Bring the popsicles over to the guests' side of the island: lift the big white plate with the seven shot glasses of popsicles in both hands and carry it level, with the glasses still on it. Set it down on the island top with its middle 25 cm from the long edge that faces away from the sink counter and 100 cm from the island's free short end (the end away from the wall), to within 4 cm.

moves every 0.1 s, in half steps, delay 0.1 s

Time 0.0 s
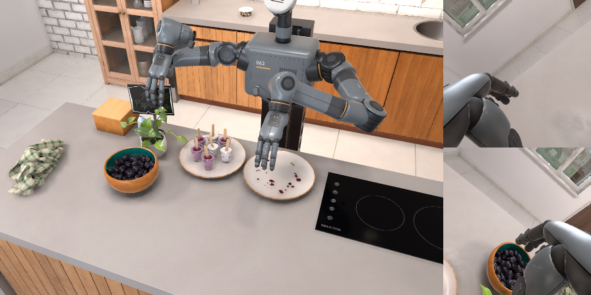C539 R445669542499600500465500406096t517487622i529606624m506607625r482607621e431680631 L531686474500600499536501593096t517513622i529394623m506393625r482393621e620680512

hold
R500496500 L500496500
R500490500e500490500 L500490500e500490500
R500480500e500480500 L500480500e500480500
R502470500e500470500 L502470500e502470500
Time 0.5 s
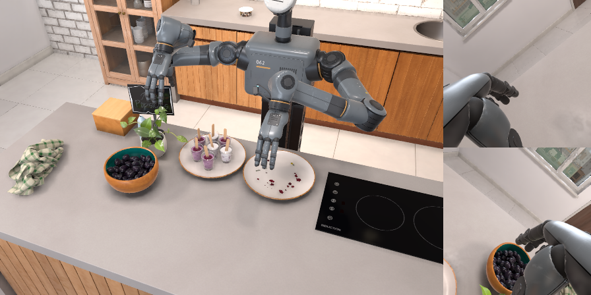C539 R444667542499600500465500406096t517487622i529606624m506607625r482607621e431677631 L531684474500600499536501593096t517513622i529394623m506393625r482393621e620677512

R502462502e500464500 L502462500e500464500
R500454502e500456498 L500454500e498458500
R500450500e500452498 L500450502e498454500
R500448500e500450498 L500448502e498452500
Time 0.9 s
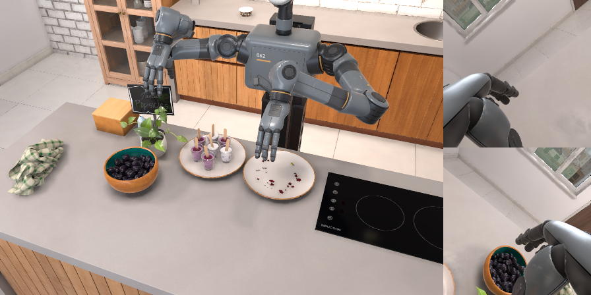C539 R445657542499600501465500406096t517487622i529606624m506607625r482607621e431668631 L531674474500600499536501593096t517513622i529394623m506393625r482393621e619669512

R500454500e500454500 L500454500e500454500
R500456500e500456500 L500456500e500456500
R502456500e500456500 L500456500e500456500
R500454500e500456500 L500456500e500456500
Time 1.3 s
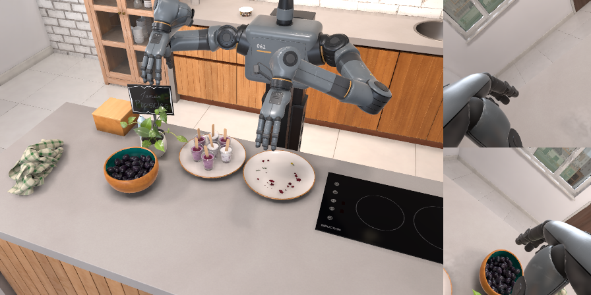C539 R445647542499600500465500406096t517487622i529606624m506607625r482607621e431658631 L531664474500600499536501593096t517513622i529394623m506393625r482393621e619659512

R500456500e500456500 L500456500e500456500
R500456500e500456500 L500456500e500456500
R500460500e500458502 L500458500e502458500
R500462500e500462500 L500462502e502462500
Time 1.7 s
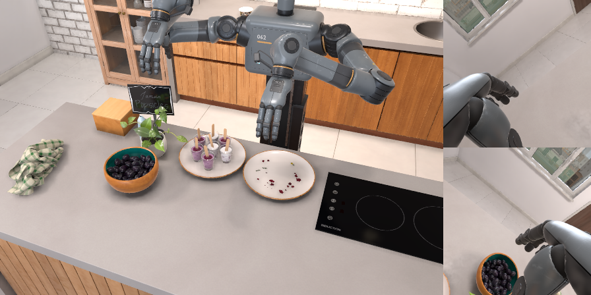C539 R445638542499600500465500406096t517487622i529606624m506607625r482607621e431648631 L531655474500600499536501593096t517513622i529394623m506393625r482393621e619649512

R500464500e500464500 L500464502e500464500
R500462500e500464500 L500464500e500464500
R500464500e500464500 L500464500e500464500
R500464500e500464500 L502464500e500464500
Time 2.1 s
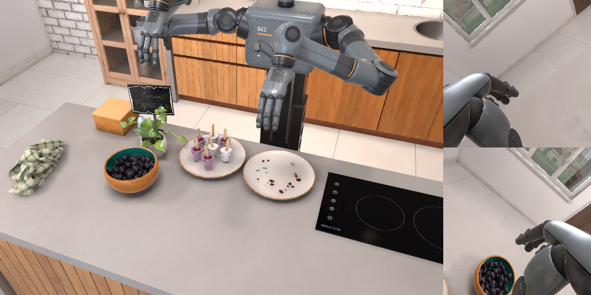C539 R445630542499600500465500406096t517487622i529606624m506607625r482607621e431641631 L531647474500600499536501593096t517513622i529394623m506393625r482393621e619641512

R502462500e500464500 L502462500e500462500
R502462502e500462500 L500460500e500460500
R500462502e500462502 L500462500e500462500
R500464500e500464500 L500464500e500464500
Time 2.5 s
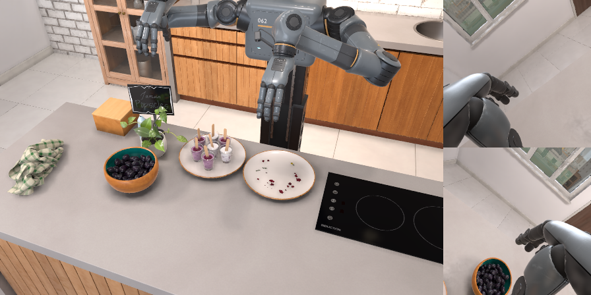C539 R445622542499600501465500406096t517487622i529606624m506607625r482607621e431633631 L531639474500600499536501593096t517513622i529394623m506393625r482393621e619633512

R500464500e500464500 L500464500e500464500
R500464500e500464500 L500464500e500464500
R500464500e500464500 L500464500e500464500
R500466500e500466500 L502466500e502466500
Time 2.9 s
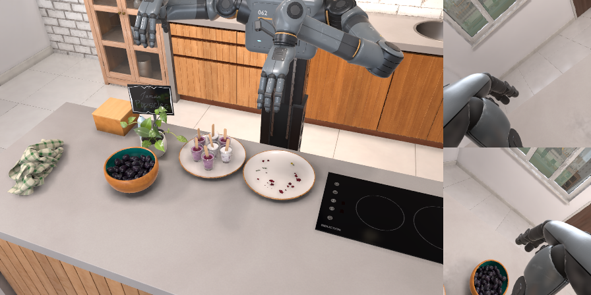C539 R445614542499600500465500406096t517487622i529606624m506607625r482607621e431625631 L531631474500600499536501593096t517513622i529394623m506393625r482393621e619625512

R500474500e500472502 L502474500e504472502
R500482500e502480502 L500484500e504478502
L500492500
hold
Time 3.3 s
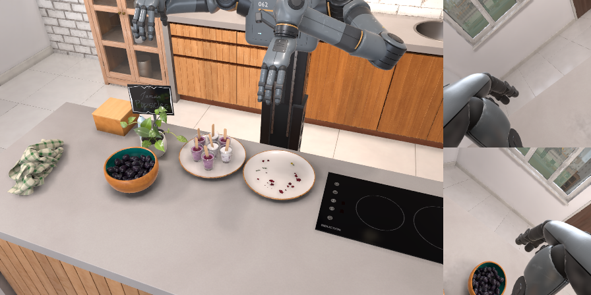C539 R445610542499600500465500406096t517487622i529606624m506607625r482607621e432620631 L531627474500600499536501593096t517513622i529394623m506393625r482393621e620620512

L500500500
R500498500
hold
R502500502t500502501i500498501m500497500r500497500 Lt500498501i500502501m500503500r500503500
R502508500502504500500t500508502i499492501m500492500r501492500e499494508 L498504504502498500500t500492502i499508501m500508500r501508500
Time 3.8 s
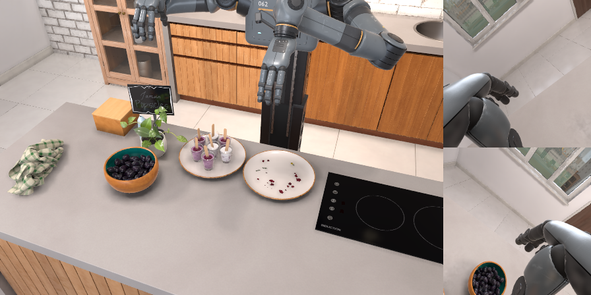C539 R445610542499600500465500406096t517487622i529606624m506607625r482607621e432621631 L531627474500600499536501593096t517513622i529394623m506393625r482393621e620621512

R500522498504510498500t500511501i499489501m500488500r501488500e500484518 L495514506504496500500t500489501i499511501m500512500r501512500
R500542496506520497500t500510501i499489500m500488500r501489500e502478526 L489530509506494501500t500490501i499511500m500512500r501512500
R501560494509530495500t500512500i499489500m500488500r501488500e502480520 L485542511510492503500t500488500i499511500m500512500r501512500
R503568494511534495500t500512500i499488500m500488500r501488500 L483550512512490503500t500488500i499512500m500512500r501512500
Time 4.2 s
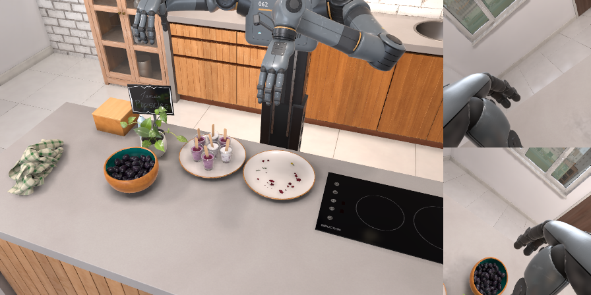C539 R445617541501600504455504411079t517499624i528593625m506594625r483594621e432617635 L529632476500600503533498594079t517501624i528407625m506406625r483406621e618623512

R505568492509534493500t500512500i499488500m500488500r501488500 L483552514512490503500t500488500i499513500m500512500r501512500
R507566493509534493500t500512500i499488500m500488500r501488500 L483552514512490501500t500488500i499512500m500512500r501512500
R509564495509536493500t500511500i499488500m500488500r501488500 L483550514512490501500t500489500i499512500m500512500r501512500
R511562495507536493500t500510500i499488500m500488500r501488500 L483552514512490503500t500490500i499512500m500512500r501512500
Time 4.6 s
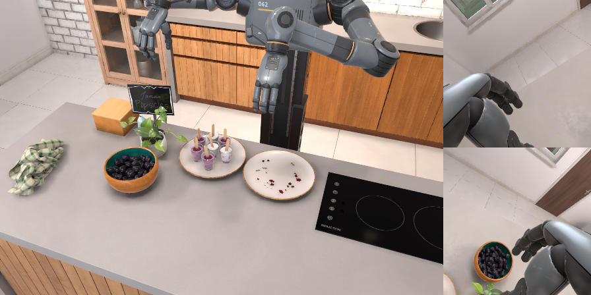C539 R446632540508599510433513426050t517513624i526579625m506580625r485579621e432615634 L525643479497599512525489596050t517487624i526421625m506420625r485421621e615629513

R511558495505536492500t500509500i499488500m500488500r501488500 L483552514512490503500t500491500i499511500m500512500r501512500
R512558497505536492500t500509500i499495500m500495500r500494500 L483552514512490503500t500491500i499505500m500505500r500505500
R512556497505534490500t500508500i500496500m500495500r500496500 L483550514512490503500t500492500i500504500m500505500r500504500
R514554499503534490500t500507498i500494499m500497499r500498500e499516486 L483552514512490503500t500493498i500506499m500503499
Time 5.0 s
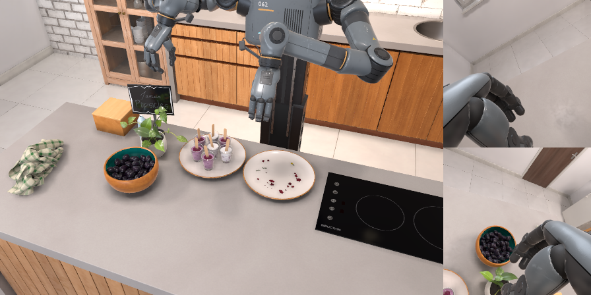C539 R448645539517598511417520448027t517524624i525567625m506568625r486567621e431619630 L521654482494598520519481596027t517476624i525433625m506432625r486432621e613635514

R514552499503536492500t500501500i500498500m500498500e499498490 L483552514512490503500t500499500i500502500m500502500e491522507
R514550501501536492500t500503499i500498499m500499499e499502490 L485552515512490501500t500496499i500503499m500502499r500501500e491518507
R516550503501536490500t501512497i500494498m500497499e501516492 L485552515512490501500t501487497i499507498m500504499e489522509
R518552506499536490500t499500500i500501500m500499500 L483552514510490503500t499500500i500499500m500501500e489524509
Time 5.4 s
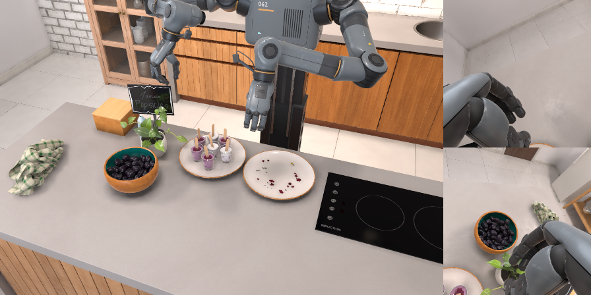C539 R451656539526596506408527472020t517528623i525564624m506565624r486566621e431620628 L517666485491595529512473595019t517471623i525437624m506435624r486434621e610640516

R517548508499536492500t500506499i500497500m500498500 L483550514510490503500t500503501i500497501m500499501
R517548510497536492500t499494502i500505501m500502501 L483552514512488503500
R517548510497536490500i500503501 L483552514512488503500
R519548514495536489500 L485552515510490503500i500499500
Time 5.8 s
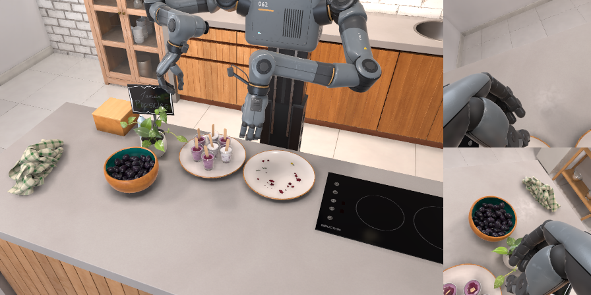C539 R455667540533594496406533497015t517532623i525563624m506564624r486566621e432626628 L513677489486592535504465594020t517471623i525435625m506435625r486434621e607645518

R519548516495536491500 L485552515510490503500
R518550518495536491500 L483552514512490503500
R518550520493536491500 L483552514512490503500
R518550524493536491500 L483552514510490503500
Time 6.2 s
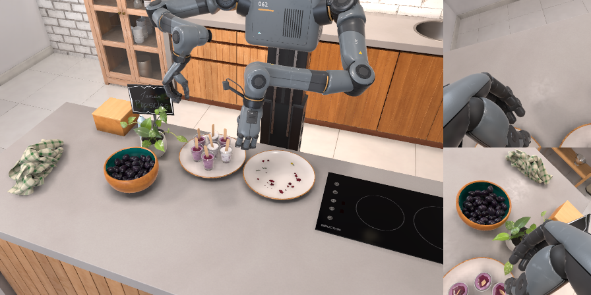C539 R459678543537592483411540521020t516529623i525565625m506566625r486566621e434632632 L509689492481589542498457590021t517472624i525435625m506435625r486434621e605650521

R518552526493534491500 L485552515510490503500
R515552528491534493500e517532538 L485552515510490503500
R515554530491536493500 L485552515512490503500
R517556534491536493500 L485552515512488503500
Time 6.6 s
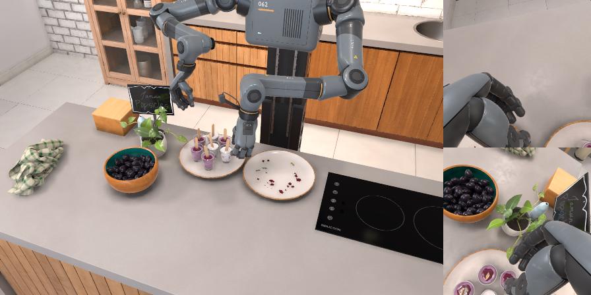C539 R463689548535588468421547540020t516529623i525565625m506566625r486566621e437638640 L505700495476585547493450586021t517472624i525435625m506435625r486434621e601655524

R517558538489534493500e529536551 L483552514510488503500
R516560540489534493500e545556560 L482552516510490503500e487516513
R514562542489536493500e560568566 L484552517510490503500e487514513
R512564545488536495500e574566571 L484552517510490503500e486516517
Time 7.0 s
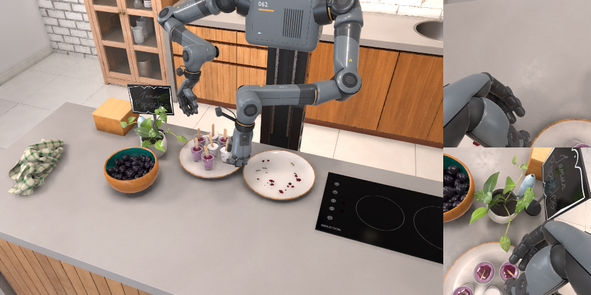C539 R466702556530583452436554555020t516529623i525565625m506566625r486566621e446649653 L502711498470580552487443581021t517472624i525435625m506435625r486434621e598659528

R512566547488536495500e585558574 L485552515510488503500e484516519
R511570551488536495500e599552576 L484552517510488503500
R511572553488534495500e614546575 L484552517510490503500
R509574555486534497500e628538570 L486552517510490505500
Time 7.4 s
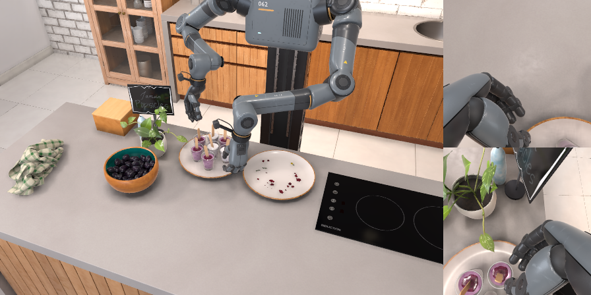C539 R468716565519577439455562564020t516529624i525565625m506566625r486566621e467660669 L498723502464575556482436575021t517472624i525435625m506435625r486434621e594662532

R507574553486534497500e637530561 L487548515510490505500
R507566549490528497500e631520542 L489542513508490503500
R506554541492522497500e614512527 L489534509508492501500
R502536526494516499500e579506513 L493522507
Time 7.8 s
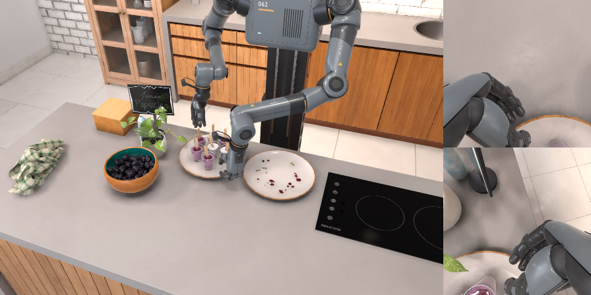C539 R469731576506570429472569566020t516529624i525565625m506566625r486566621e494665679 L495732505459570558479431569021t517472624i525435625m506435625r486434621e590664535

R501520514498510500500e546504504 L496512502502498502500
R499508506e522502500 L498506502
L498502500500498500500
hold
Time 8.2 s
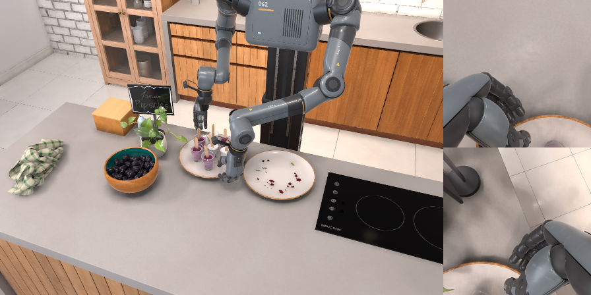C539 R469735579502569428476571567020t516529624i525565625m506566625r486566621e500665679 L494735506457569559478429567021t517472624i525435625m506435625r486434621e589665536

hold
R498512496498500500500e517510494 L501512508
R497526494e534518483 L501526514
R499536494e540522478 L499536512
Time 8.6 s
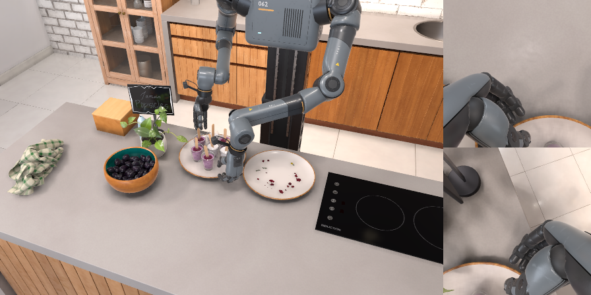C539 R469737578502569427476571566020t516529624i525565625m506566625r486566621e504667678 L494737507457569558478429567021t517472624i525435625m506435625r486434621e589666537

R503540492e540520476 L499540508
R505534492e532518477 L497536508
R503524490e524514480 L497524508
R503514488 L497512512
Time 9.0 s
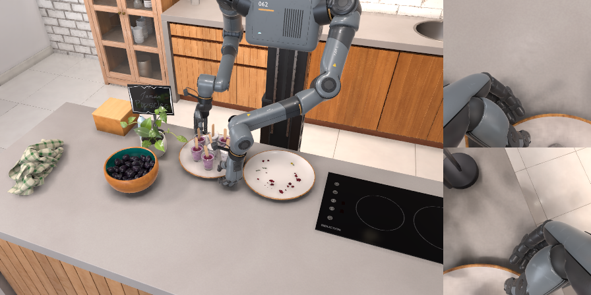C539 R469744577502569427476571566020t516529624i525565625m506566625r486566621e511671673 L493744509457569558478429567021t517472624i525435625m506435625r486434621e586666539

R507506487 L497506516
R507506487 L497506516
R505506486m500503501 L495506512m500498500
Rr500501500 Lm500498500
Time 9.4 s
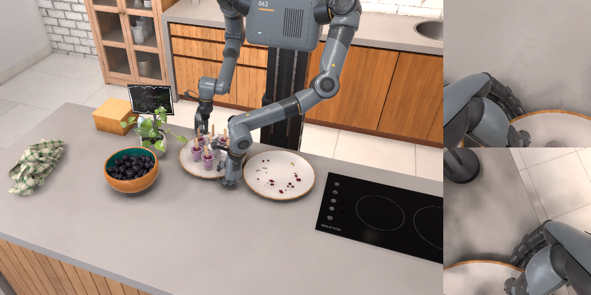C539 R470745575502569428476571567019t516529624i525565625m506563624r486565621e511673671 L493745511457570558478430568020t517472624i525435625m506436624r486434621e586667540

Rt500505500i499494500m500502501r500495500 Lt500495500i500505500m500499500r500505500
Lm500498501
Rt500505500i499494500r500495500 Li500502500r500505500
Rt500505500i500499499r501494500 Lt500495500i500499500r500500499
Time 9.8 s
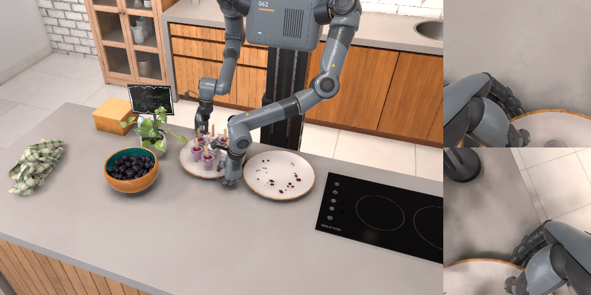C539 R470745575502569428476570567014t516533624i525563626m506562623r486561621e511673671 L493745511457570557478430568015t517468624i525437625m506436624r486437621e586667540

Rt500504500i500500499r500499500 L497504508
Rt500504500 Lt500496500
Rt500504500 Lt500496500
Rt500504500 Lt500496500r500500501
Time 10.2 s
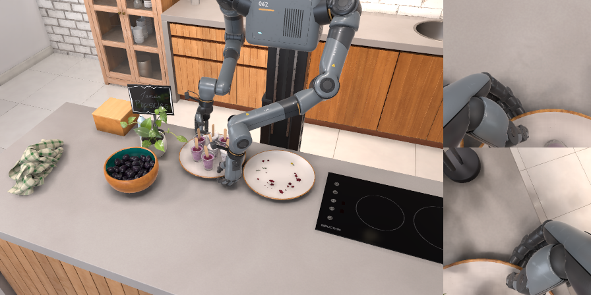C539 R470745575502569428476570567009t517537624i525563625m506562623r486561622e511673671 L493745511457570557478430568012t517464624i525435625m506436624r486436621e586667540

Rt500504500 Lt500496500r500500501
Rt501503499i500497499m500501501r500498499 Lt500496500r500499500
Rt502513495i499491498m500498500r500496499 Lt500494497i499506498m500501500r500503499
Rt503523488i499484494m500495498r500495498 Lt502483492i499513496m500504499r500504499
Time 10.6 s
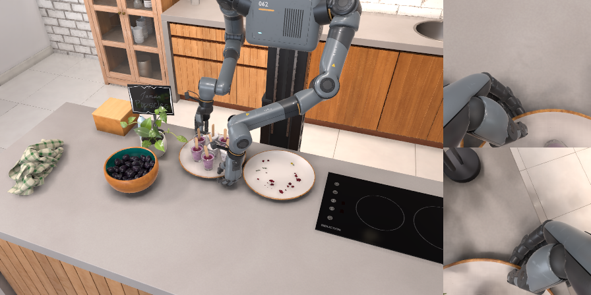C539 R470745575502569428476570567004t517542623i525563625m506562624r486561621e511673671 L493745511457570557478430568007t517459624i525435625m506436624r486436621e586667540

Rt504529483i498480492m500493497r500494498 Lt504473485i498519493m500508497r500505498
Rt504526485m500493497 Lt504474485i498520492m500508497r500505498
R503498494t505526485m500492497 L497500508r500505498
R503490494t505525486 L497492506t504476487r500504499
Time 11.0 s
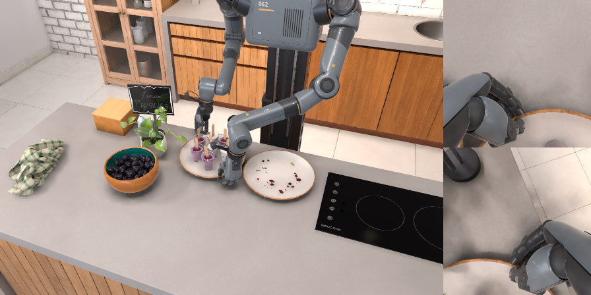C539 R470745575502569428476570567000t517546621i525561624m506561623r486559621e511673671 L493745511457570557478430568000t517453620i525438624m506437623r486438620e586667540

R503484494i498481492r500494498 L497484506t504477487m500508497
R503476494 L497476506
R502472496 L497472506m500509496r500506498
R504474496 L499476508
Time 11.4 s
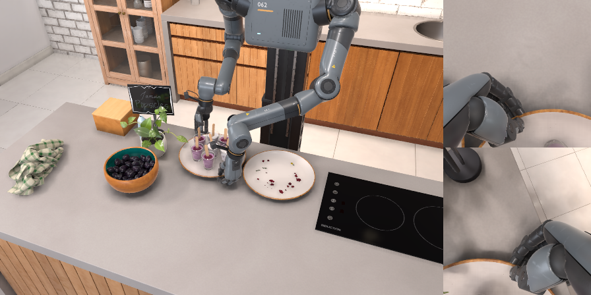C539 R469743574502569428476570567000t517547621i525561624m506562624r486560621e512672671 L493743511457569558477430567000t517452620i525438624m506436624r486437621e588667539

R504480496 L497482508
hold
R501492494 L495490506
hold
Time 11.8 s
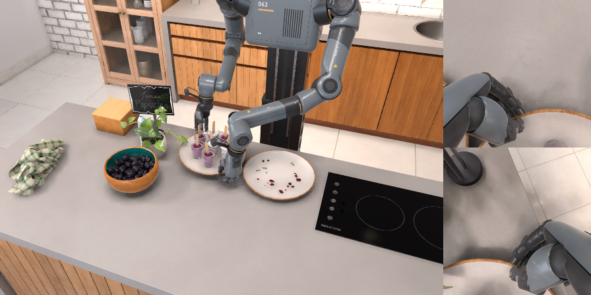C539 R470741574502569428476570567000t517547621i525561624m506562624r486560621e512672672 L493741511457569558477430567000t517452620i525438624m506436624r486437621e588667539

hold
R503492494 L496492504t504478488m500510496
R501492490 L494492501
R500492484t505524487m500490496r501492497 L493492493
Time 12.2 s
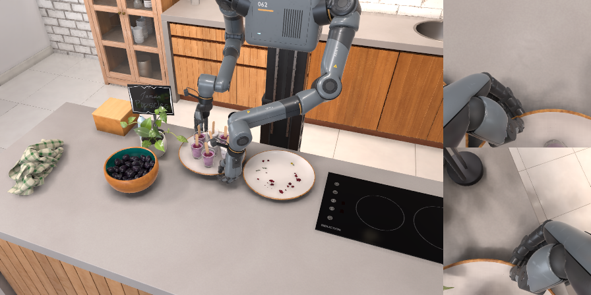C539 R470741574502569428476570567000t517547621i525561624m506562624r486560621e512672671 L493741511457569558477430567000t517452620i525438624m506436624r486437621e588667539

R498492476 L491492485
R499492464 L492492475500500500500
R504490454e483522466 L497490466
R513486445498500498500 L508486457502500498500
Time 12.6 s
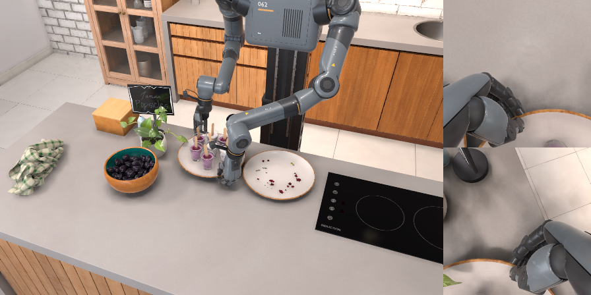C539 R469741569502569428476570567000t517547621i525561624m506562623r486560621e510676666 L492742506457569558477430567000t517452620i525438624m506436624r486437621e584664537

R522478438498498498500 L519480450
R532466433 L531466447500498500500
R539452431498496500500 L539452445500496500500t505479488
R533436431498494500500e487522447 L541438448500494502500
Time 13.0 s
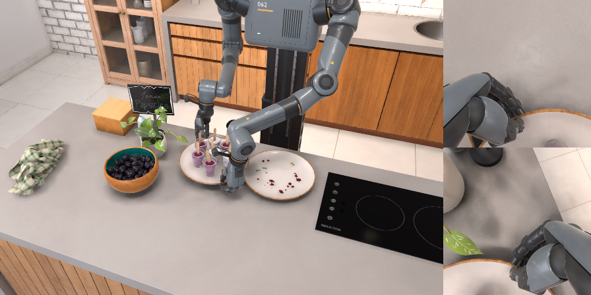C539 R473738557504570428476570567000t517547621i525561624m506562623r486560621e509681657 L497738494458570558475430567000t517452620i525438624m506436624r486437621e586661533

R525426430498490500500e479522442 L539428449500492502500
R511424429498486500500t505523488i498480492e472522433 L535424453500486500500e541480470
R497426425496482498500e465520426 L528426454500482500500
R485430420496478498500e455516417 L524430456502480502500
